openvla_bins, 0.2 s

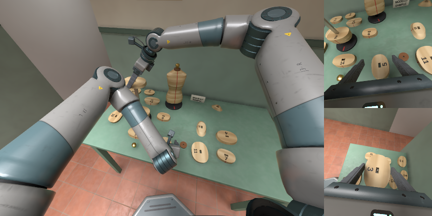R -160 -157 623, -54 42 73, 27 -73 63, 98. L 20 191 648, 4 3 100, 98 17 -5, 106. Base. Camera 668, 0 -70 -71

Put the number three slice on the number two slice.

128 152 152 128 128 128 187 128 128 128 128 128 128 211 128 128 128
